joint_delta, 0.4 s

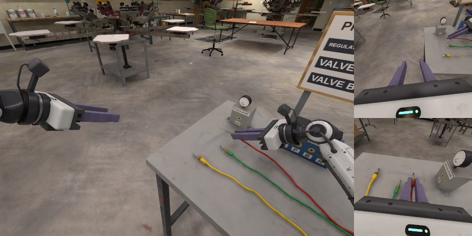R joints 36 34 -21 83 -107 61 -37, 645 -195 58, 55 61 -57, 74 -67 0, 13. L joints 126 78 -123 124 76 -35 -155, 536 241 210, 71 -41 -57, -50 -87 0, 45. Torso joints 367. Base. Camera 157 6 491, 80 6 -60, 7 -100 0

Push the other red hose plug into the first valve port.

R490497490577308456749487 L500500500500499500501500 B500500500
